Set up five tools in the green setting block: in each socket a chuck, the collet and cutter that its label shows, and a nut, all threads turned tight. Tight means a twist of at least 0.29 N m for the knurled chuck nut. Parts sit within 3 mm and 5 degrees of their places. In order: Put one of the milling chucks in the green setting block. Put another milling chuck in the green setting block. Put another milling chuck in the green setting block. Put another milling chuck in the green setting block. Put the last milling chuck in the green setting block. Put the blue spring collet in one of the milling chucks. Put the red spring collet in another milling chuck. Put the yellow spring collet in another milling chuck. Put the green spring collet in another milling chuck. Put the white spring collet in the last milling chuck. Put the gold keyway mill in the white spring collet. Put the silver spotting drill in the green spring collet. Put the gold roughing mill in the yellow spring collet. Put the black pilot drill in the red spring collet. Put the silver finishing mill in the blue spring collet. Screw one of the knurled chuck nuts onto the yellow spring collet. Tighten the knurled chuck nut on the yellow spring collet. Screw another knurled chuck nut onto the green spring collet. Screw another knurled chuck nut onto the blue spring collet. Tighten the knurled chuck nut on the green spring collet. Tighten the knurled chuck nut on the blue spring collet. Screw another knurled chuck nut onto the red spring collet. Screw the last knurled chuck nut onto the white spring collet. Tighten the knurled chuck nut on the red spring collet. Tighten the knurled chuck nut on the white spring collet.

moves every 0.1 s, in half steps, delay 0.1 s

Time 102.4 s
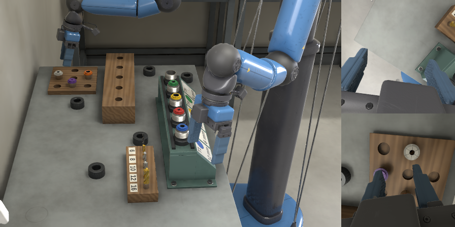C533 R407712661477597491465500594046e503647663 L527678485488598486450506587094e580653549

R469524518
R488514505
hold
hold
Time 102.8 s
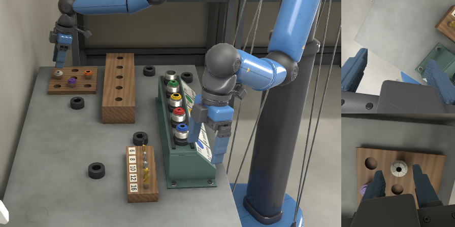C533 R401716664476597491465500594046e493641665 L527678485489598486450506587094e580653549

hold
R500514500
R498530500
R498538500
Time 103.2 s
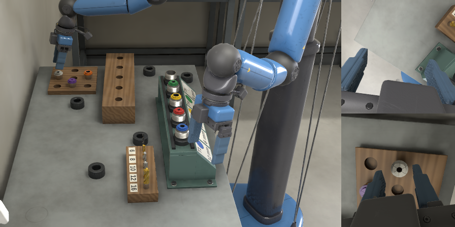C533 R401718664476597491465500594046e493641665 L527678485488598486450506587094e580653549

R500540500
R502534500
R500520500
R502510500
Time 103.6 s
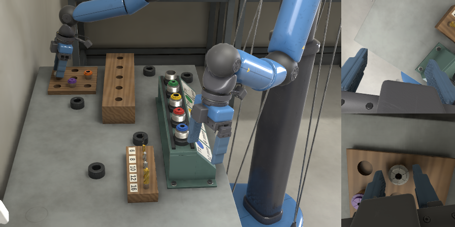C533 R401726664476597491465500594046e489638665 L527678485489598486450506587094e580653549

hold
hold
R500498500500500502475
hold
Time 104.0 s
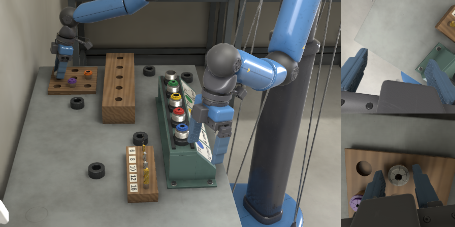C533 R401727664476597491465500594046e488638665 L527678485488598486450506587094e580653549

R500500500500500500500
hold
hold
hold
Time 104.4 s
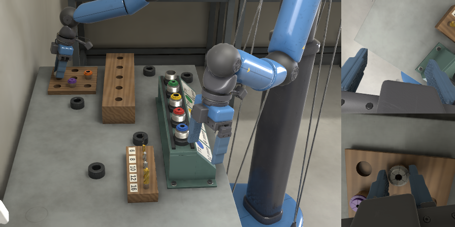C533 R401727664475597491465500594032e489638665 L527678485488598486450506587094e580653549

hold
hold
R500476500
R504454498
R523438490500498500500
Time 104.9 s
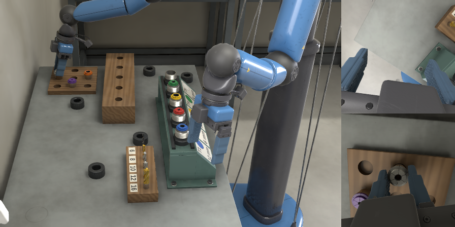C533 R401723664476597491465500594032e490639665 L527678485489598486450506587094e580653549

R547430481500496500500
R568438473500494500500
R583452466500494500500
R589462464500494500500
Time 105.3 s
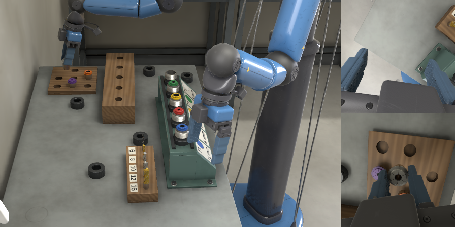C533 R413710659476597490462500593032e504648663 L527678485489598486450506587094e580653549

R591468462500494500500
R591472462500494500500
R591472462498494498500
R591470462498494498500
